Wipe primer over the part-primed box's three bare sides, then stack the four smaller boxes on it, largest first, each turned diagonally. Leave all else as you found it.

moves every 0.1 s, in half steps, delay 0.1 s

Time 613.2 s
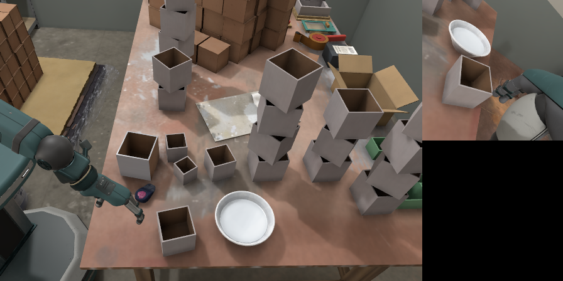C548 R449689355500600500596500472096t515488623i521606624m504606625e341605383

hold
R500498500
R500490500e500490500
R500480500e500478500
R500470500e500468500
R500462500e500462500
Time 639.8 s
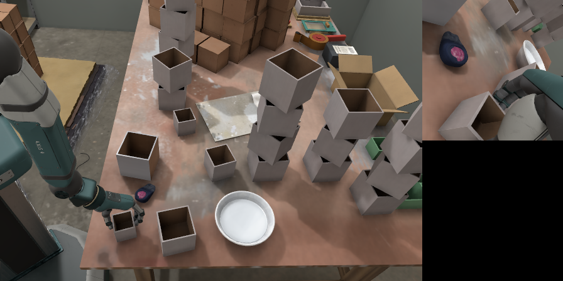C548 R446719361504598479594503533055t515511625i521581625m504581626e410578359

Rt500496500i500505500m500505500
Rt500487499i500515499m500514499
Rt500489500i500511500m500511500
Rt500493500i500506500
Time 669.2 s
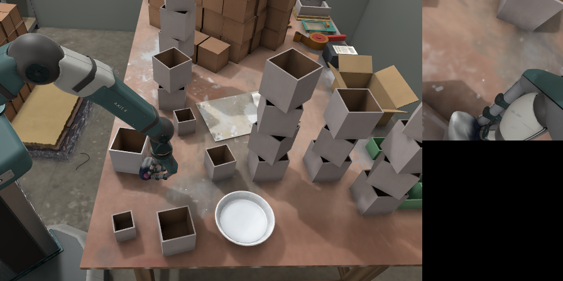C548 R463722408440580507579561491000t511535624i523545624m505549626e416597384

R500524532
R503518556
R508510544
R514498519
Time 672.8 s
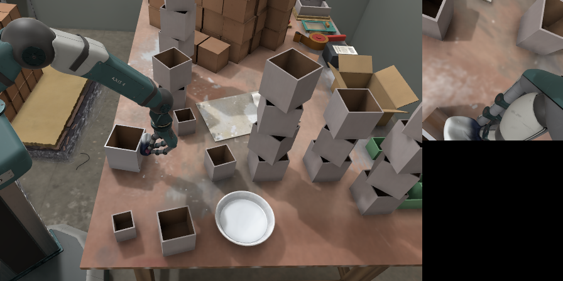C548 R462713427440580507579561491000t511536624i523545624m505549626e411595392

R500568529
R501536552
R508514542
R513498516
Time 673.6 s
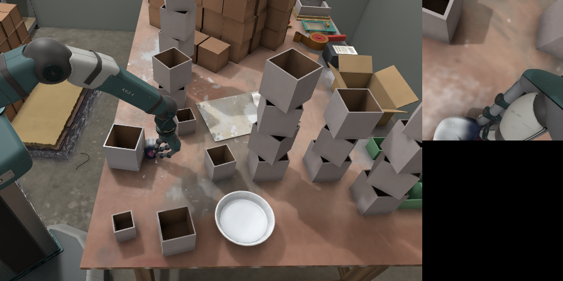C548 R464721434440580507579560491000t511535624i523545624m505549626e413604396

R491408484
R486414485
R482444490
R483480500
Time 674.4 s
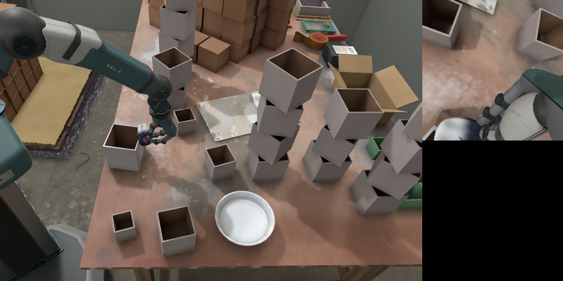C548 R461703432440580507579560491000t511536624i523545624m505549626e408589393

hold
R498500499
R500508500
R498544499
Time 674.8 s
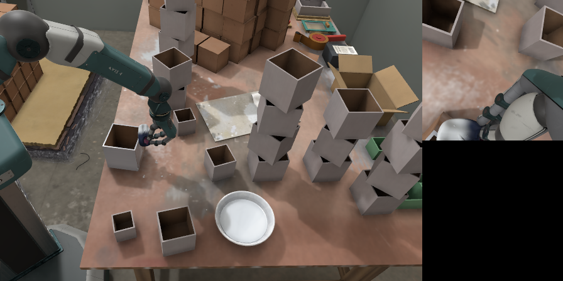C548 R460704432440580507579560491000t511536624i523545624m505549626e408590394

R497582501
R497602501
R497598505
R495568528
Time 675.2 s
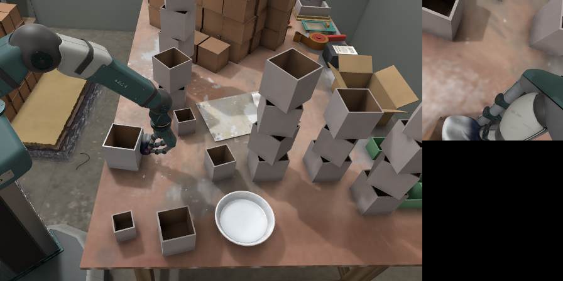C548 R460719432440579507579561491000t511536624i523545624m505549626e412600396

R498536549
R506514541
R513498516
R515464496
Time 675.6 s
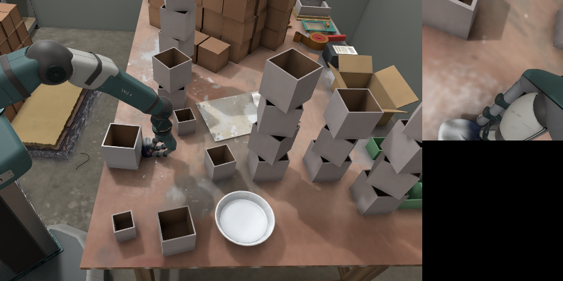C548 R460729440440580506579561491000t511536624i523545624m505549626e413610400

R513428487
R506410485
R499408484
R493408485
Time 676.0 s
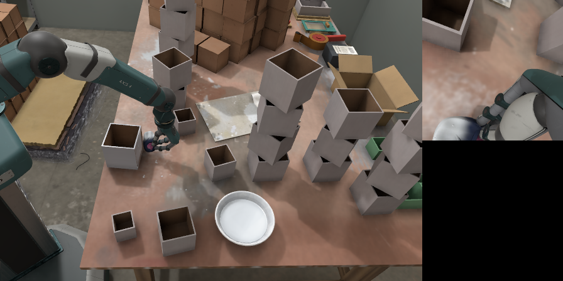C548 R463716438440580507579560491000t511535624i523545624m505549626e411601398

R487414487
R483444493
R483480500
R490518510
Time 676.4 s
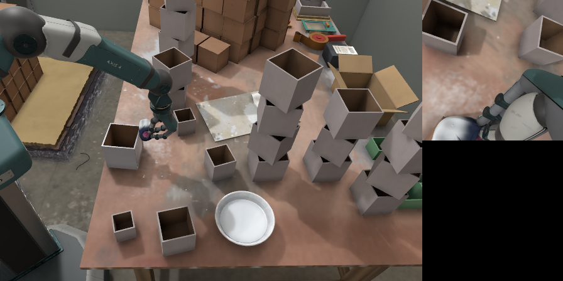C548 R460699435441580507580560491000t511535624i523545624m505549626e406588394

R494546515
R495574511
R497594505
R497604501
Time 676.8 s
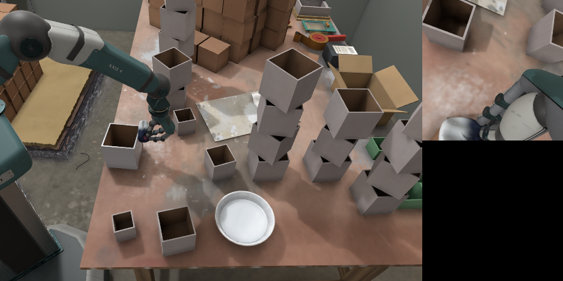C548 R459708438440580507579560491000t511536624i523545624m505549626e408593397

R497598505
R496568527
R498536545
R505514535
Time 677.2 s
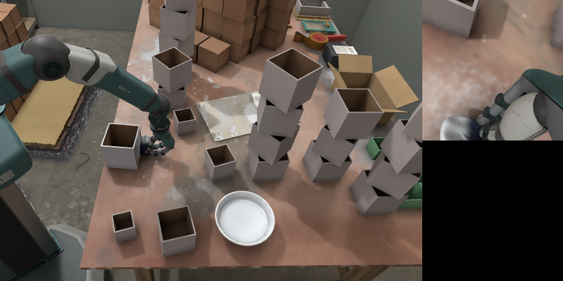C548 R458727440440579506579561491000t511536624i523545624m505549626e412607401

R514498512
R517460485
R517422468
R516400460
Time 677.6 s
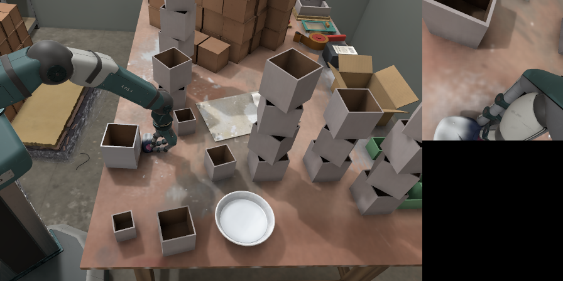C548 R461725443440580507579561491000t511535624i523545624m505549626e412609402

R514396459
R510396464499494502500
R509402470498486503500
R505426475498470506500
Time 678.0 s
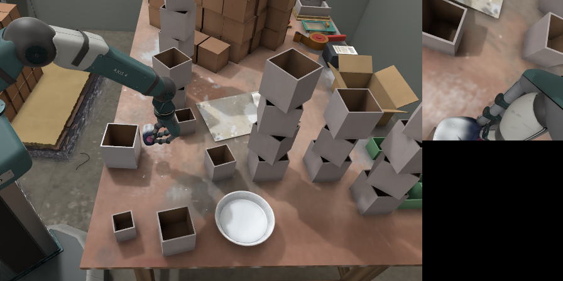C548 R464704435440580506580560492000t511535624i523545624m505549626e409592395

R505454482497456508500
R504474483498450511500
R503480485498450511500
R503480485498450511500
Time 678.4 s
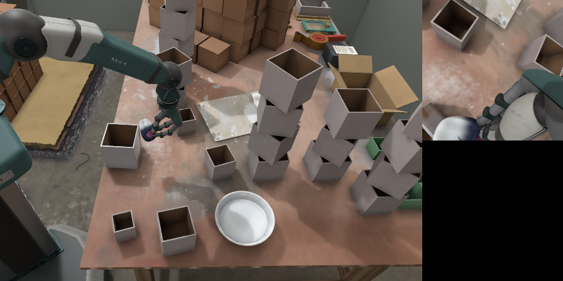C548 R465692430437577487576564513000t511536624i523545624m505549626e408589392

R503480485499448512500
R500482486500448510500
R500482486502450511500
R499480484502450511500
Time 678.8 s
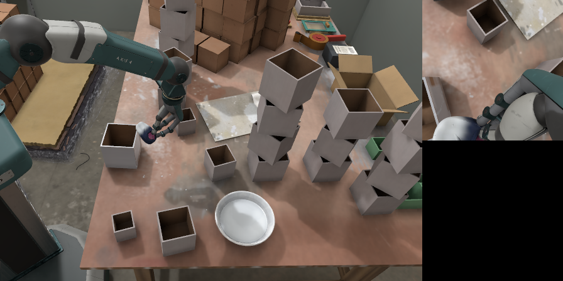C548 R465688426442572463560569540000t512536624i523545624m505549626e410591392

R500482486502454511500
R500488490502470508500
hold
hold
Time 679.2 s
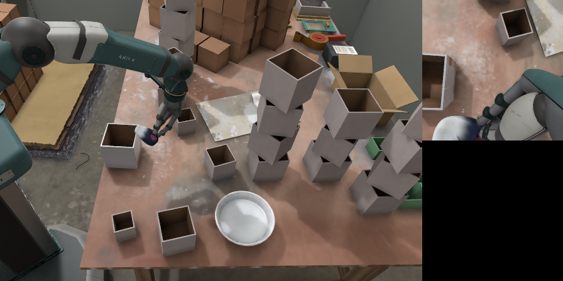C548 R466684422451569447540572557000t512536624i523545624m505549626e410593393

hold
R471500514503476499500
R441502525508450498500
R425502531508438498500
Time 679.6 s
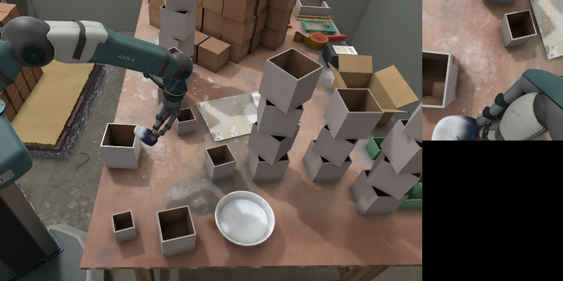C548 R464684423454569444535572560000t512536624i523545624m505549626e409591393

R428502528508438498500
R431502526508438498500
R431502526507438500500
R430502525507438500500
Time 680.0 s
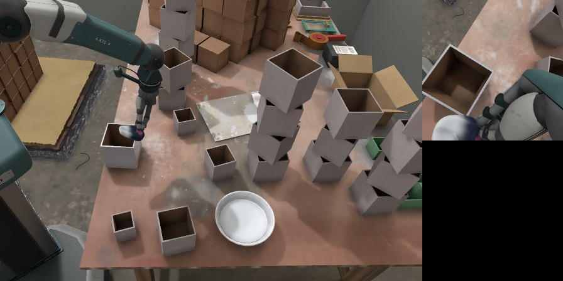C548 R449685429484574435504567575000t512536624i523545624m505549626e399580397

R433504524507438500500
R434504522507440500500
R432502521506440499500
R432502521506438499500
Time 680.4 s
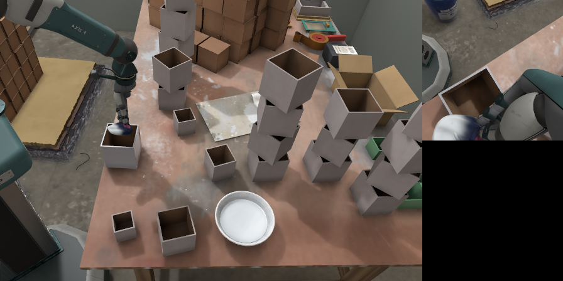C548 R436686435515577438469563572000t512536624i523545624m505549626e389573400

R434504522506438499500
R435504521506438499500
R436502519506438499500
R447502514503450499500
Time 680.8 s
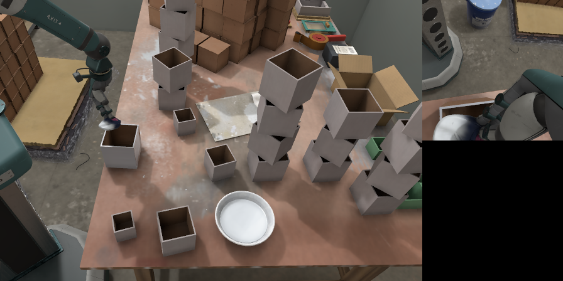C548 R422687440541580456440560553000t512536624i523545624m505549626e379567401

R473502508502474501500
hold
hold
R501498498500502500500
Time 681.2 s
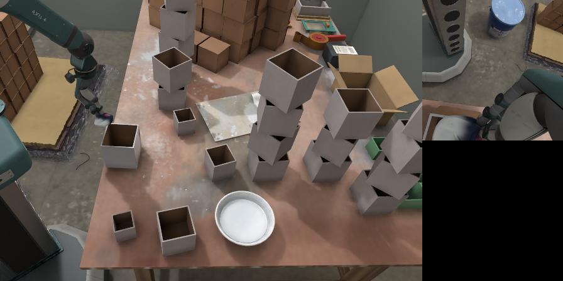C548 R415687443551580468429560538000t512536624i523545624m505549626e375565401

hold
hold
hold
R501500498
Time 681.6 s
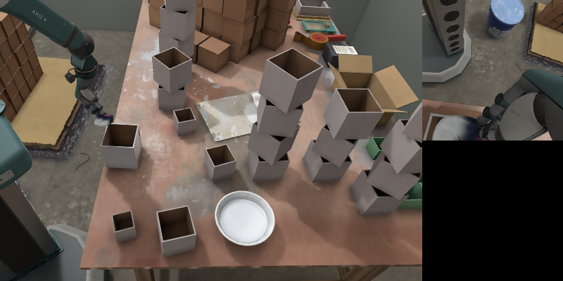C548 R415687443550580467430560539000t512536624i523545624m505549626e375565401

B500500502
R502500497 B500500504
R502500497 B500500506
R503500495500502500500 B500500508
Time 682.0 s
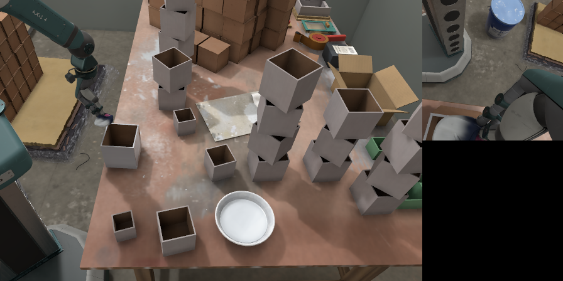C548 R415687443550580468430560538000t512536624i523545624m505549626e375565401

R505500493 B500500511
R507500493500504500500 B500500513
R510500490500504500500 B500500514
R512500486500504500500 B500500515
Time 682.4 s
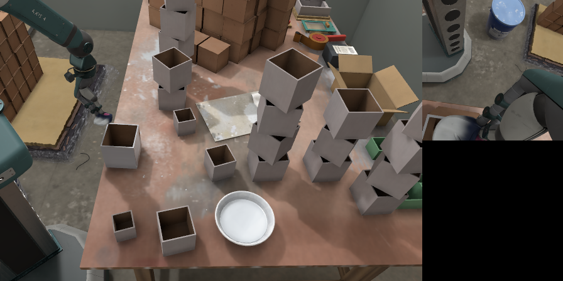C548 R414687444551580468429560537000t512536624i523545624m505549626e374565402

R513500485500506500500 B500500517
R514500483500506500500 B500500519
R517498482500506500500 B500500520
R518498481500506500500 B500500521
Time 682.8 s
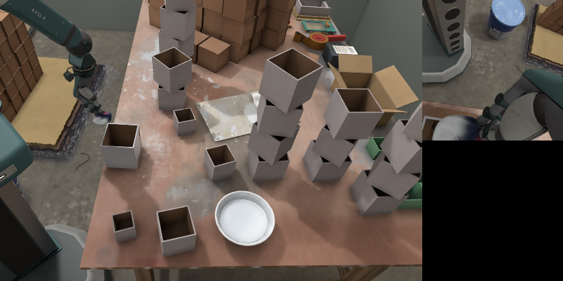C548 R413687445551580469429560537000t512536624i523545624m505549626e374564403

R520500478500508500500 B500500521
R520500478500508500500 B500500522
R523500477500508500500 B500500523
R521500476500508500500 B500500524
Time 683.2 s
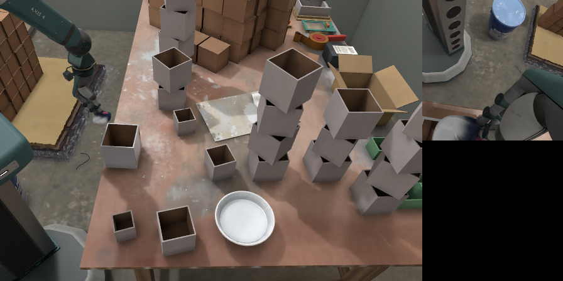C548 R413687445551580469428560536000t512536624i523545624m505549626e374564403

R523500474500510500500 B500500524
R523500474500510500500 B500500525
R524500475500508500500 B500500525
R524498475500508500500 B500500524
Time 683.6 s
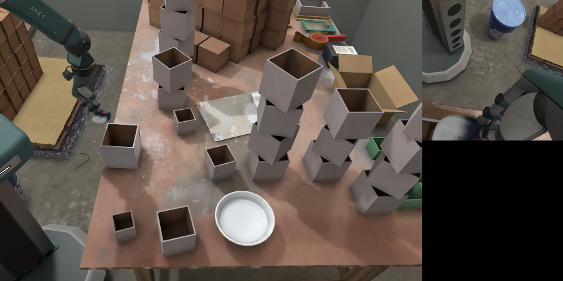C548 R412687446552580469428560536000t512536624i523545624m505549626e374564404

R525498474500510500500 B500500523
R525500474500510500500 B500500523
R525500474500510500500 B500500522
R524500475500508500500 B500500521
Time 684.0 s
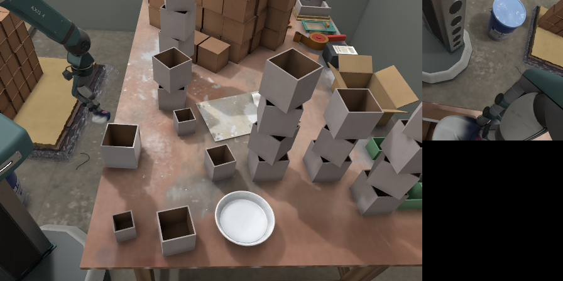C548 R412687446552580470428560536000t512536624i523545624m505549626e375563404

R523500477500508500500 B500500520
R520500478500508500500 B500500519
R519498479500508500500 B500500517
R519498479500508500500 B500500516
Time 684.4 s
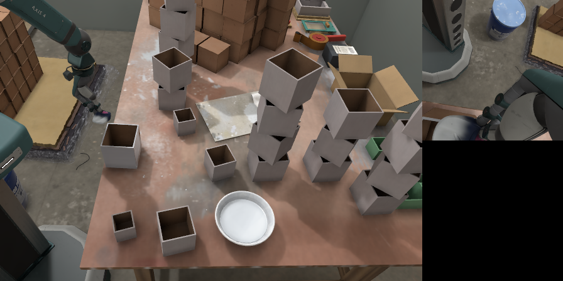C548 R413687446552580469428560536000t512536624i523545624m505549626e375563405

R519500479500508500500 B500500514
R517500482500506500500 B500500513
R513500485500504500500 B500500511
R512500486500504500500 B500500509
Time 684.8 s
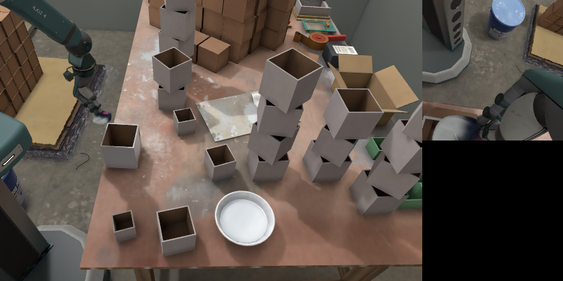C548 R413687445551580469429560537000t512536624i523545624m505549626e375562404

R512500486500504500500 B500500506
R510500490500504500500 B500500504
R507500493500504500500 B500500503
R505500493
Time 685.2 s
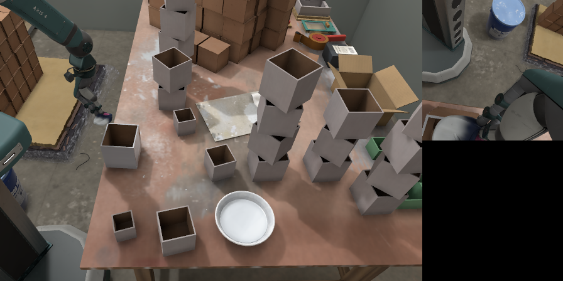C548 R414687444551580468429560537000t512536624i523545624m505549626e376562404

R503500495
R503498495500502500500
hold
R501500498
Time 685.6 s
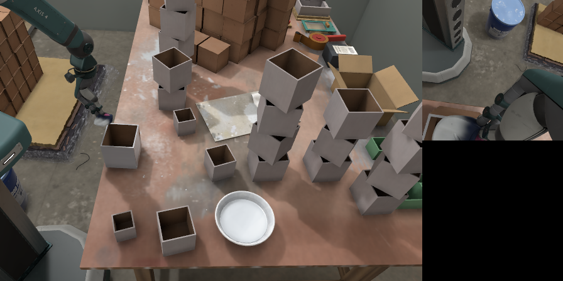C548 R415687443551580468430560538000t512536624i523545624m505549626e376562404

hold
hold
hold
R482518473503478499500
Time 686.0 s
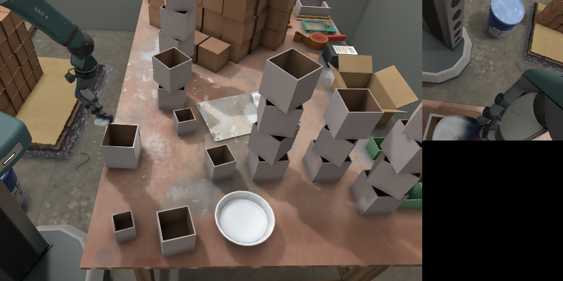C548 R415687443550580468430560538000t512536624i523545624m505549626e376562404

R465536449504456498500
R457540439504448498500
R462540442504450498500
R483532464501468498500
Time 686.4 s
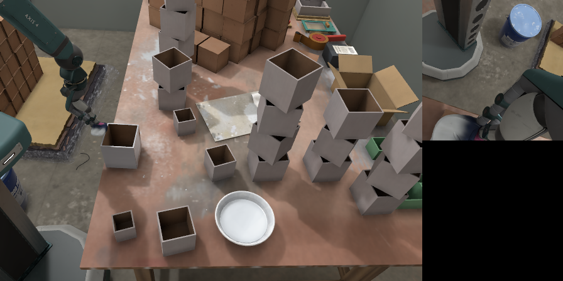C548 R409693435558580483423560521000t512536624i523545624m505549626e375560402

R502526487
R508534498
R507552500500500500500
R507574500
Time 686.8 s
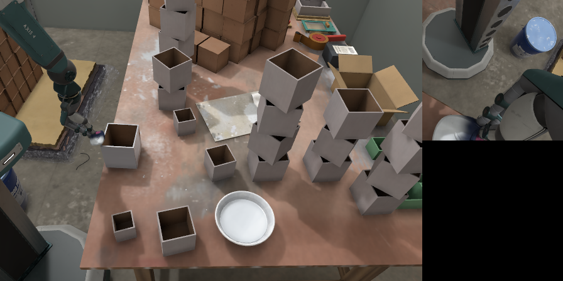C548 R408700430560580492421560510000t512536624i523545624m505549626e377562403

R507592500
R509602501
R507596497
R505566479
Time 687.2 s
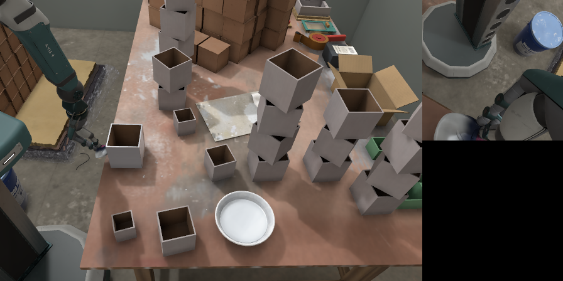C548 R410719431560580492421560510000t512536624i523545624m505549626e386576414

R502532465
R496512471
R488500489
R478474521
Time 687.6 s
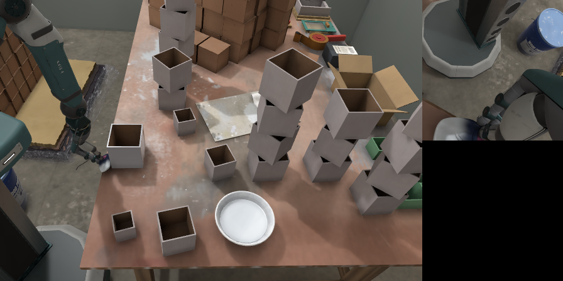C548 R410729426560580493421560510000t511536624i523545624m505549626e391583417

R475446551
R481432562
R495430564
R500432563
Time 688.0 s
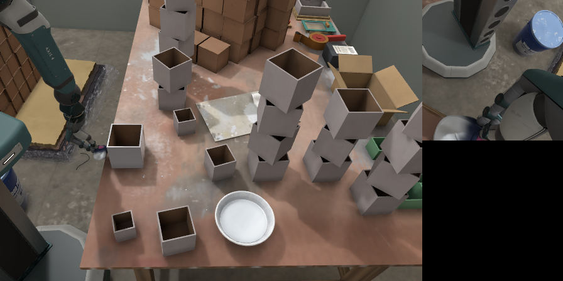C548 R406719434560580493421560510000t512536624i523545624m505549626e383576416

R502432564
R506432565
R513436560
R517458536
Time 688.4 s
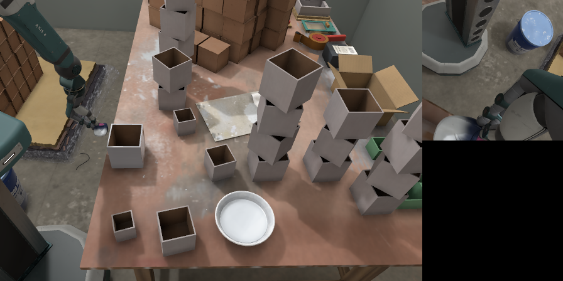C548 R406704448560580493421560510000t512536624i523545624m505549626e376569413

R516486511
R515520493
R510548485
R505574489
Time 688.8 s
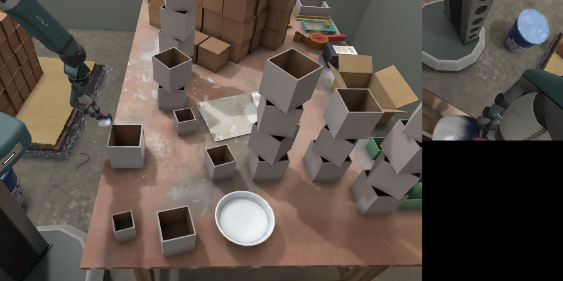C548 R409700452560580492421560510000t512536624i523545624m505549626e376569413

R502592494
R501602498
R503596495
R505566472
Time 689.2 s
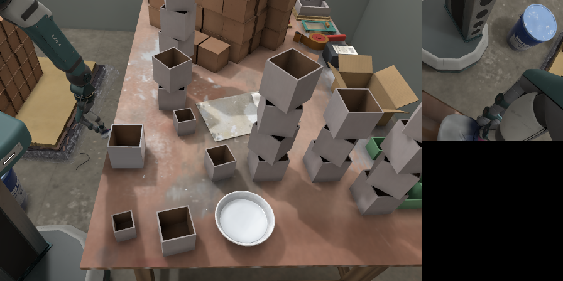C548 R410719451560580492421560510000t511536624i523545624m505549626e382581422

R504532452
R497512462
R488498482
R485464497
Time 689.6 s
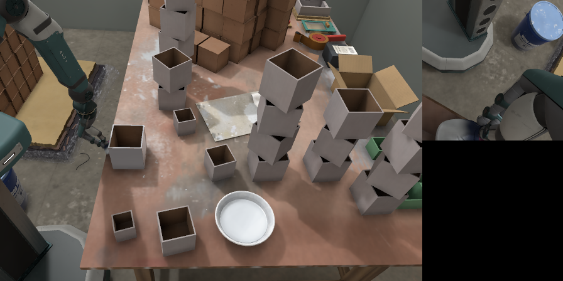C548 R411729444560580493421560510000t511536624i523545624m505549626e386586423

R485428504
R491410506
R500408507
R507408507
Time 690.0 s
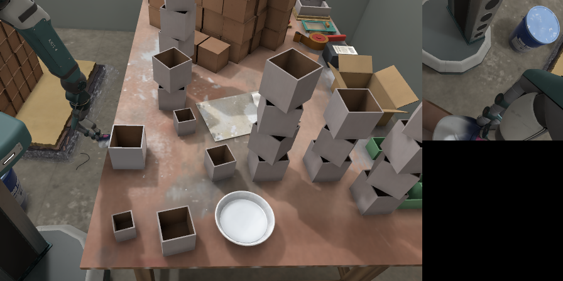C548 R408716444560580493421560510000t512536624i523545624m505549626e381576418

R513414506
R517444504
R517482500
R515520493
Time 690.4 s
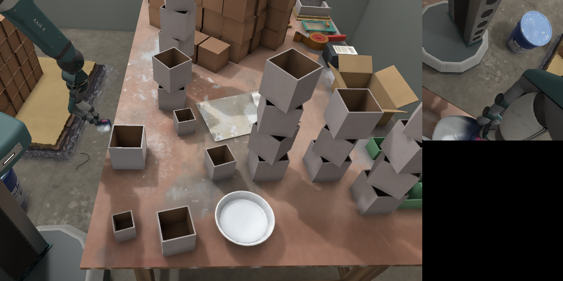C548 R410699445560580493421560510000t512536624i523545624m505549626e376566409

R509548487
R505574489
R503592495
R503602499
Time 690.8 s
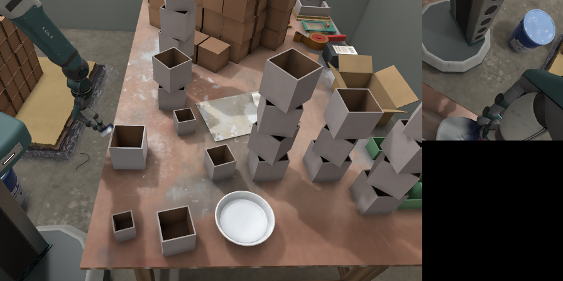C548 R412708443560580492421560510000t511536624i523545624m505549626e381571413

R503598495
R502566472
R503532453
R497512462
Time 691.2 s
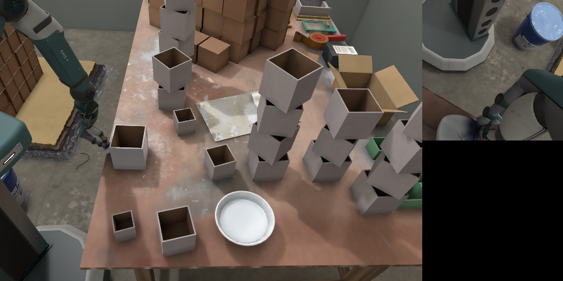C548 R413727441560580492421560510000t511536624i523545624m505549626e388585421

R488498482
R484462499
R485428504
R492410504
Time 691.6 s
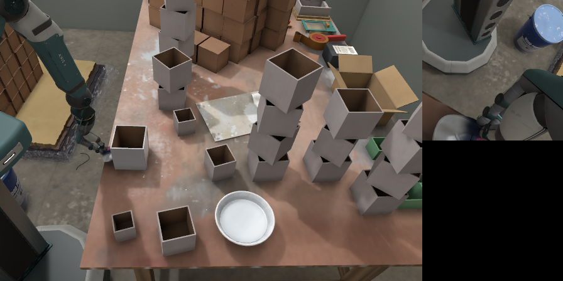C548 R411725436560580493421560510000t512536624i523545624m505549626e388582419

R499408504
R507410507
R513416506
R509448501
